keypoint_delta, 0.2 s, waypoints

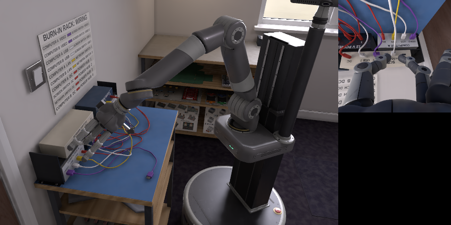R -283 620 819, -69 72 -2, -10 -12 -99, 17, tips 0 -21 176, 30 123 158, 0 19 178, -30 123 159. Base. Camera 756, 1 52 85, 100 -3 0

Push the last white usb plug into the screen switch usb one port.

R487525503498498504497497495t500499500i500502498m500500499r500502498 B500500500
